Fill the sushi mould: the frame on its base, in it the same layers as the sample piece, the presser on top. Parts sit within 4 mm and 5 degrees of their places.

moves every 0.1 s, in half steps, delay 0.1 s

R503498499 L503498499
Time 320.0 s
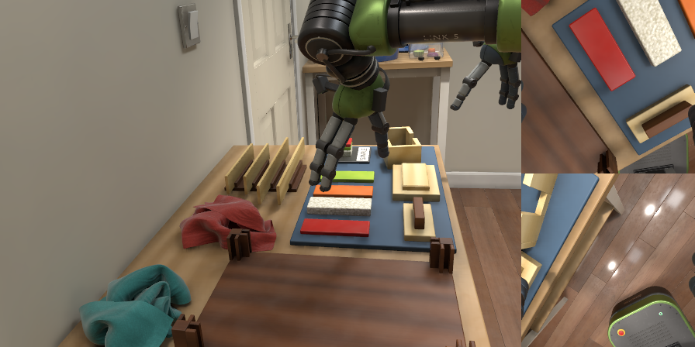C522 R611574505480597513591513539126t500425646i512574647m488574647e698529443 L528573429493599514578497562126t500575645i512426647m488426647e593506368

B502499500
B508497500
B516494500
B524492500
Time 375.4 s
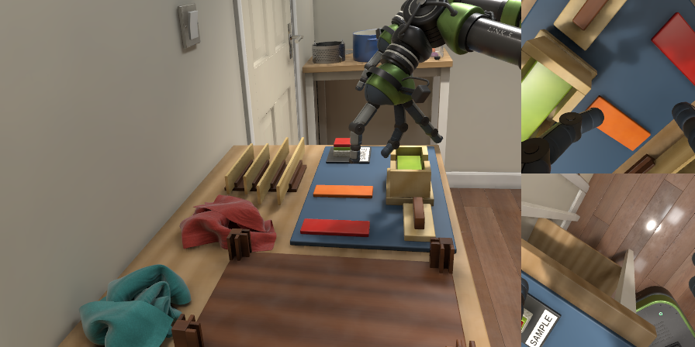C522 R573574568480597513591513539126t500425646i512574647m488574647e660529505 L545578454493600495409491459103t500562646i512394626m488490647e615534393

L430538459500428494500
L433546458500428494500
L433552458501430496500
L438550460501432496500
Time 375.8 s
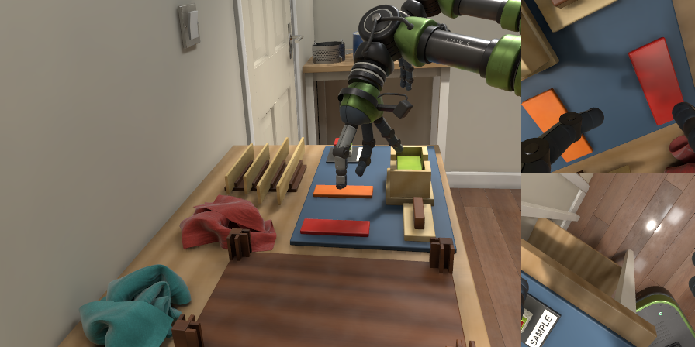C522 R573574568480597513591513539126t500425646i512574647m488574647e660529505 L533585448499600494434495425103t500562646i512394626m488490647e607534401

L450540469501446496500
L464528477501460498500
L480516485501476498500
hold
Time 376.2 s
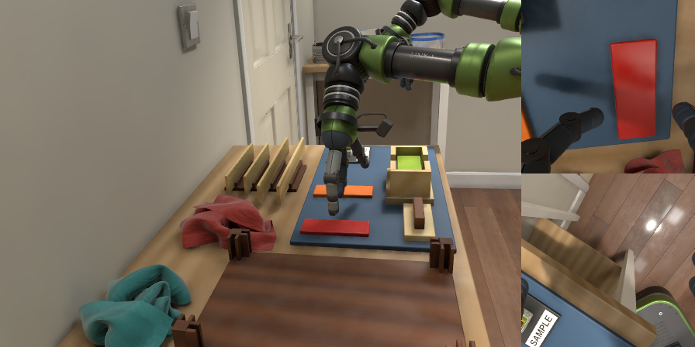C522 R573574568480597513591513539126t500425646i512574647m488574647e660529504 L525591443503600495459497409103t500562646i512394626m488490647e599533407

hold
hold
hold
Lm500506498
hold
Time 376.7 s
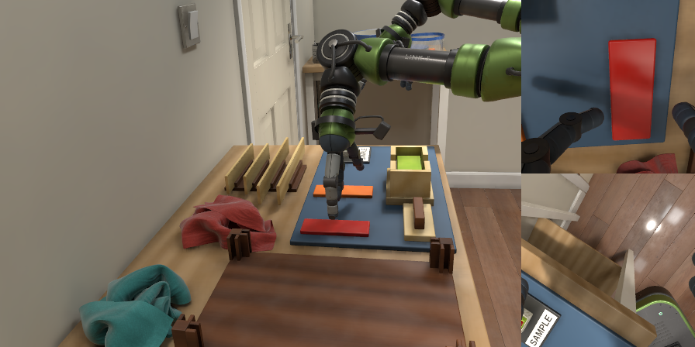C522 R573574568480597513591513539126t500425646i512574647m488574647e660529504 L525592443503600496462497408103t500562646i512394626m488490647e598532408

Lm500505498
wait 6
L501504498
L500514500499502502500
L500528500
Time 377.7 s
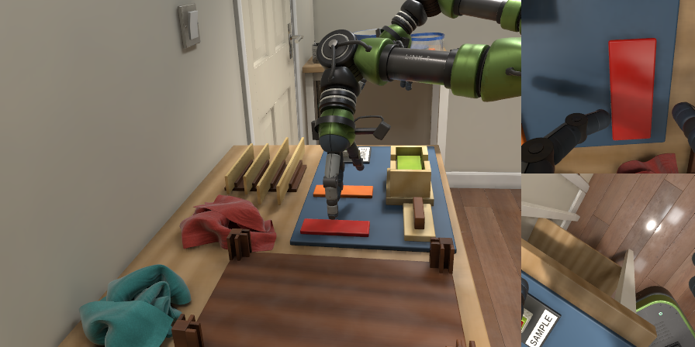C522 R573574568480597513591513539126t500425646i512574647m488574647e660529504 L525592443503600496461497408100t500562646i512394626m488495645e598532408

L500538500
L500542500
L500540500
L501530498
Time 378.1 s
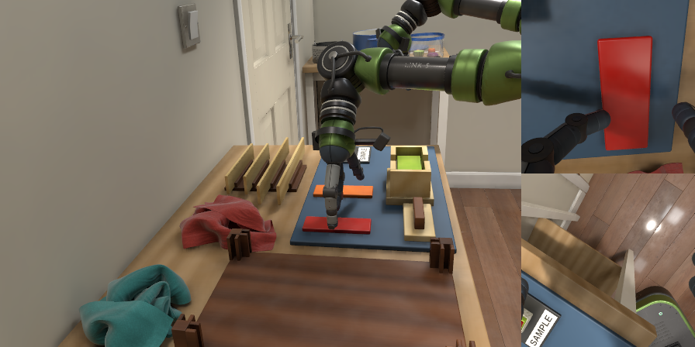C522 R573574568480597513591513539126t500425646i512574647m488574647e660529504 L524598443502600495461496408100t500562646i512394626m488495645e597532408

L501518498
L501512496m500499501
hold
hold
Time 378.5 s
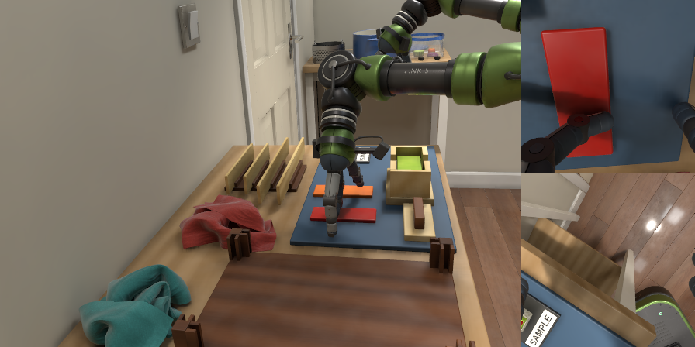C522 R574574568480597513591513539126t500425646i512574647m488574647e660529504 L524601443502600495461496408099t500562646i512394626m488498642e597532408

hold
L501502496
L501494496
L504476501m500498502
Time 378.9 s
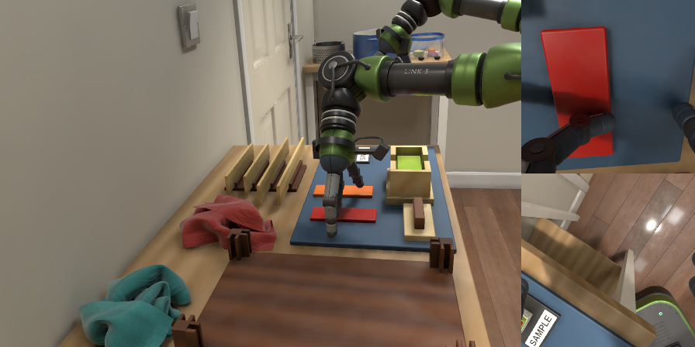C522 R573574568480597513591513539126t500425646i512574647m488574647e660529505 L524601443502600495461496408098t500562646i512394626m488500641e597532408

L509458510m500498501
L518448531
L528452548
L532466556
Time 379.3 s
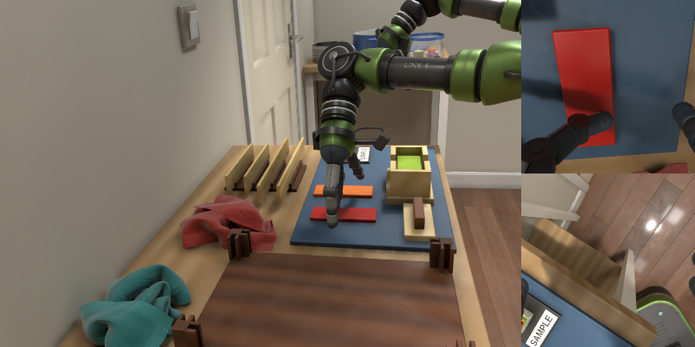C522 R573574568480597513591513539126t500425646i512574647m488574647e660529504 L525597444502600495461496408099t500562646i512394626m488498643e597532408

L527482552
L519492533
hold
hold
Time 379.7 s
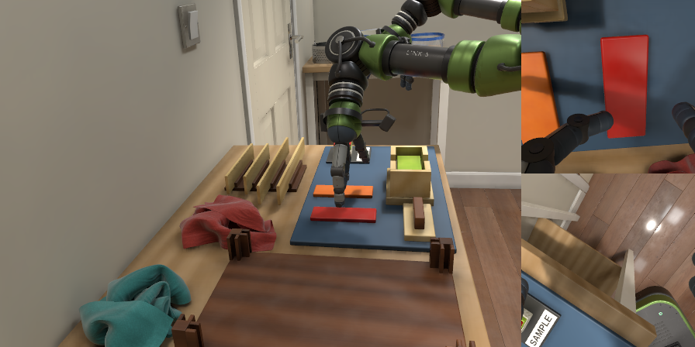C522 R573574568480597513591513539126t500425646i512574647m488574647e660529504 L529592453502600495461496408099t500562646i512394626m488498643e597531411

hold
hold
L501506498
L500514500
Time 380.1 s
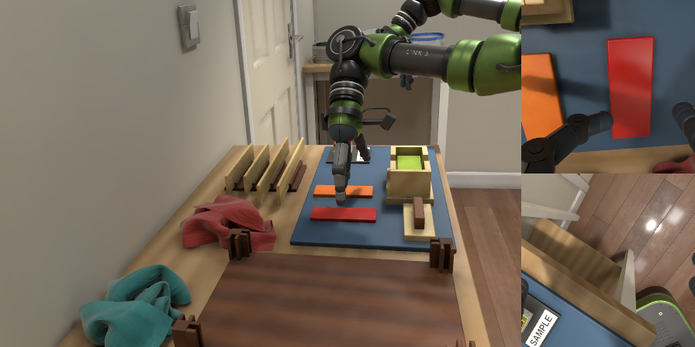C522 R573574568480597513591513539126t500425646i512574647m488574647e660529504 L530592454502600495461496408099t500562646i512394626m488498643e597531412

L500528500502498501500
L502540501
L502544501
L502542501
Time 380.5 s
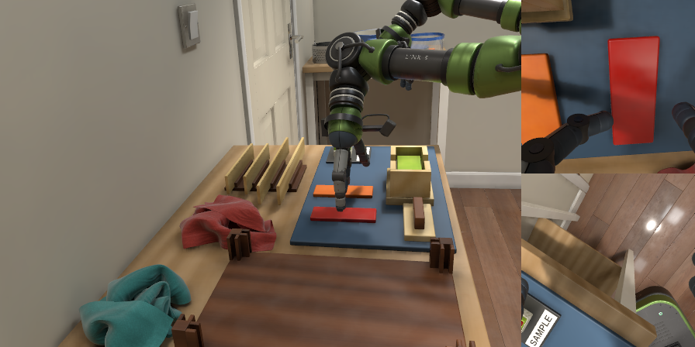C522 R573574568480597513591513539126t500425646i512574647m488574647e660529504 L530596454502600496461497408099t500562646i512394626m488498643e596531412

L501530498
L501518498
L501508498
hold
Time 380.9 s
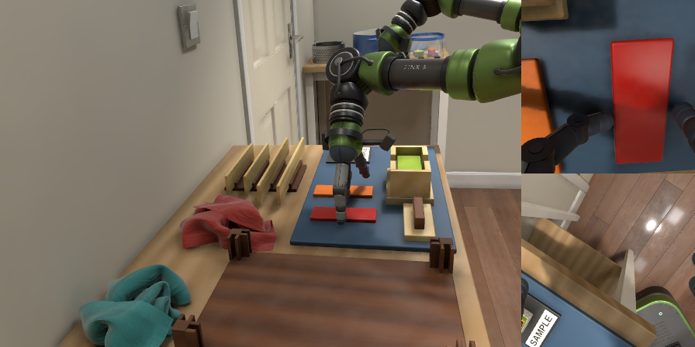C522 R573574568480597513591513539126t500425646i512574647m488574647e660529504 L530601454502600496462497408099t500562646i512394626m488498643e596531412

hold
hold
Lt500492501m500503498
hold
Lt500492501
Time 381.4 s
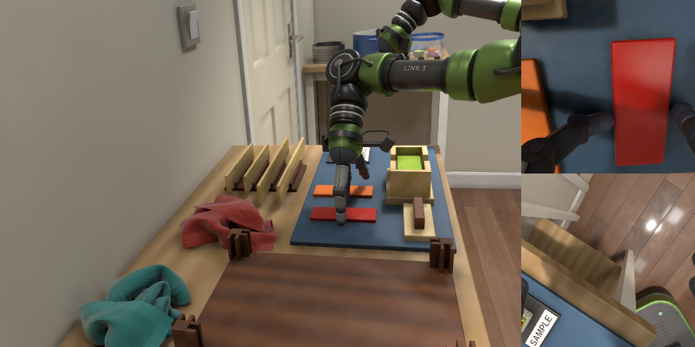C522 R573574568480597513591513539126t500425646i512574647m488574647e660529504 L530602454502600496462497408097t500560646i512394626m488498643e596531413

Lt500492501m500503498
Lt500492501m500504498
Lm500505497
hold
hold
Lt500494500
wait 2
L503496499
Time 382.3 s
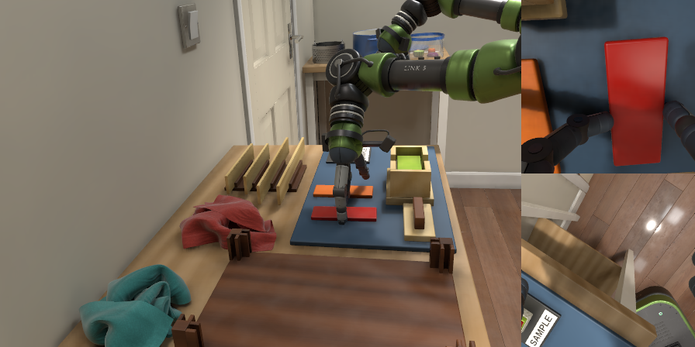C522 R573574568480597513591513539126t500425646i512574647m488574647e660529504 L530602454502600496462497408091t500554646i512394626m488498642e596531413

L503490499
L503484499
L501480498
L501484498
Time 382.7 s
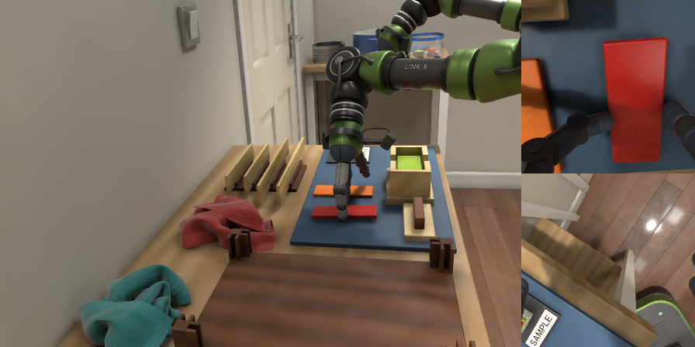C522 R573574568480597513591513539126t500425646i512574647m488574647e660529504 L530600454502600496461497408090t500553646i512394626m488498642e596531412

hold
hold
hold
L501486498
L503472499500502500500
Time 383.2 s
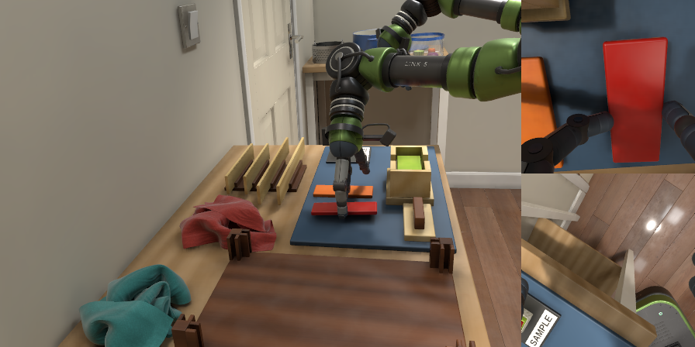C522 R573574568480597513591513539126t500425646i512574647m488574647e660529504 L530599454502600496462497408090t500553646i512394626m488498642e596531412

L510452502500510500500
L519438506500520500500
L534434512500538500500
L548436515500554500500
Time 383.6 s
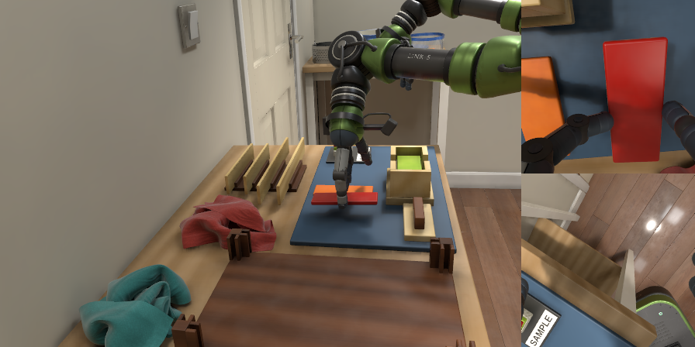C522 R573574568480597513591513539126t500425646i512574647m488574647e660529504 L530594454502600496459497409090t500553646i512394626m488498642e598532411

L555444518500564500500
L562452518500570500500
L562464518500572500500
L562476518500574500500
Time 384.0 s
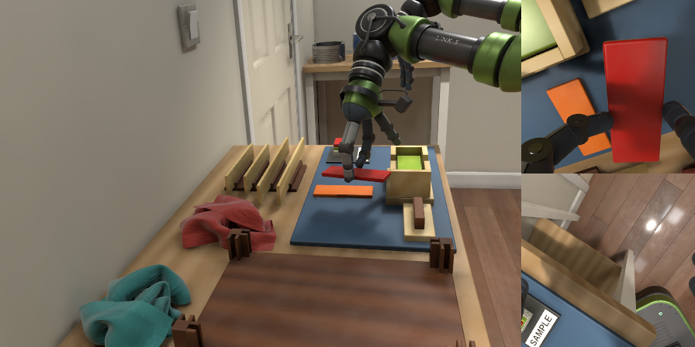C522 R573574568480597513591513539126t500425646i512574647m488574647e660529504 L539583458500600496431497428090t500553646i512394626m488498642e605533405

L561488520500574500500
L563494521500574500500
L563498521500574500500
L563498521500574500500
